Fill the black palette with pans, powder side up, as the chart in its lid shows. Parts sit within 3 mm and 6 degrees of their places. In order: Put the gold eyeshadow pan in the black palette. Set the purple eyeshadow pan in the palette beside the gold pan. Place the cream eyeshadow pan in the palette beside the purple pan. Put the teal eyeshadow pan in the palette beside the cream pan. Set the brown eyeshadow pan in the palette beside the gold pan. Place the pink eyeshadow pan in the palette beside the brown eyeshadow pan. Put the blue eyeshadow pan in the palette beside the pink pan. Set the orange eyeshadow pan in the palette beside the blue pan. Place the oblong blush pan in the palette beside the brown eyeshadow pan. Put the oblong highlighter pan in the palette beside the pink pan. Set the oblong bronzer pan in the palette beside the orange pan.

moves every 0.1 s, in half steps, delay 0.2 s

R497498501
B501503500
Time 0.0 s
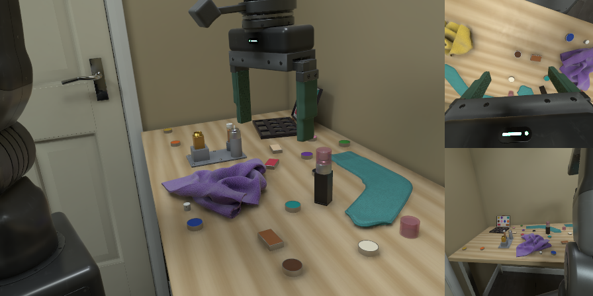C520 R511541371500600500443500582110e428444386

B504510500
B508519500
B511529500
B515538500
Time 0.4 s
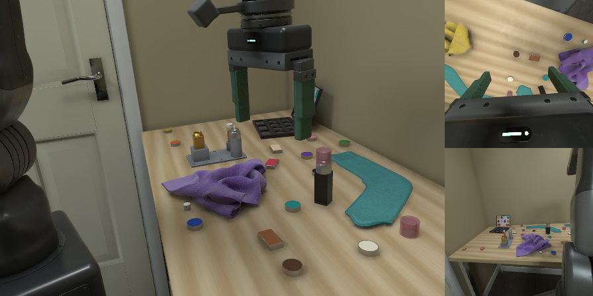C520 R510541375500600500443500582110e427444391

B518546501
B520551501
B522556500
R500500500 B523559500
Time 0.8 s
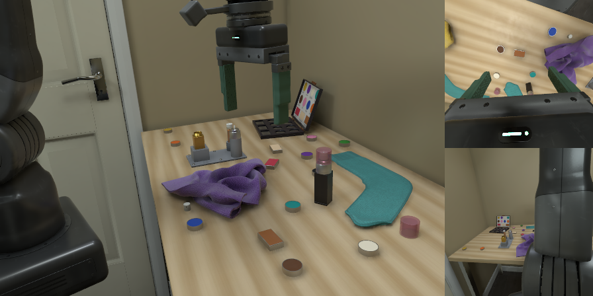C520 R505541396500600500443500582110e422444411

B524561501
B524561501
B523560500
B522557500
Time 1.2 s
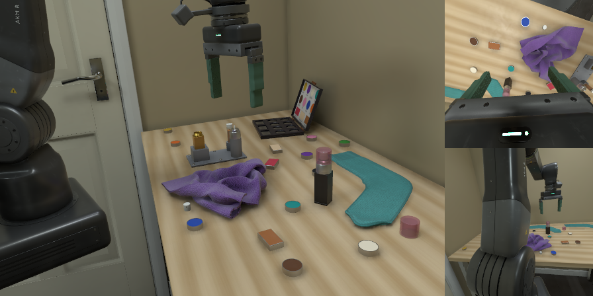C520 R499541421500600500443500582110e417444432

B520552501
B518545501
B515538500
B512530500
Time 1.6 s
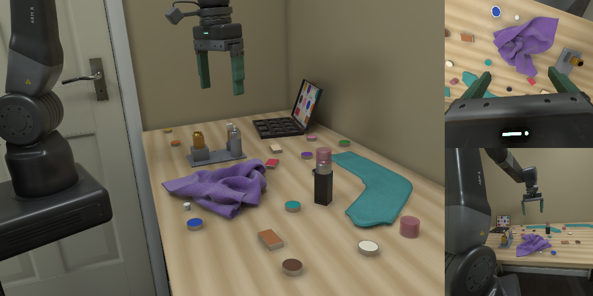C520 R493541447500600500443500582110e411444459

B508522500
B505512500
hold
hold
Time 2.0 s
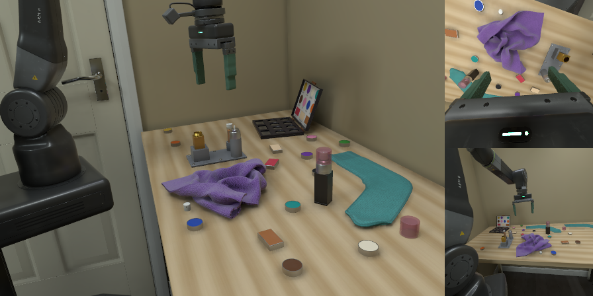C520 R490541459500600500443500582110e407444474

hold
hold
hold
R491504514501496498460
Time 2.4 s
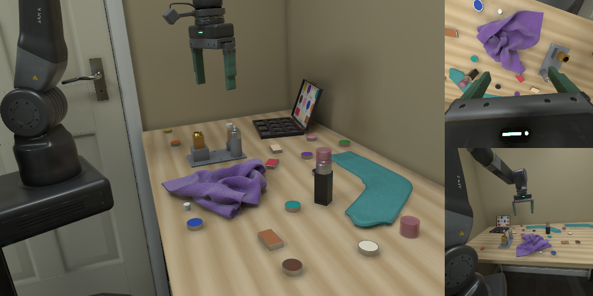C520 R490541459500600500443500582110e407444474

R486512531501490498460
R475520554502484496460
R464528576504478495500
R458532586504474495460
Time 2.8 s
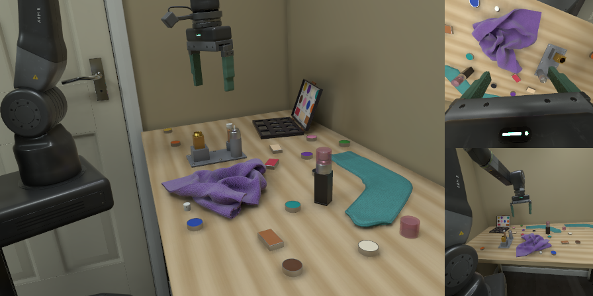C520 R488543464501600501438500579101e406443475

R458534591504472495472
R457536592507472494500
R458536591507474494500
R458534591506474496500
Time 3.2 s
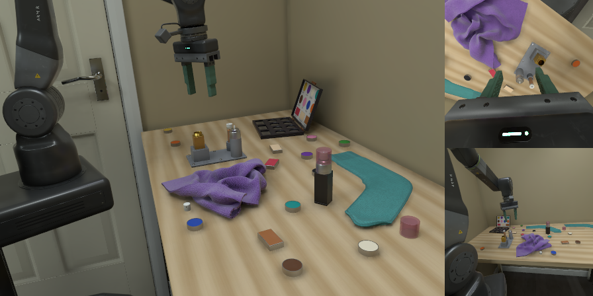C520 R480551483504600504424501565051e400442479

R458534591508472497500
R460536591508472497500
R460536591508472497500
R459536593508472497500
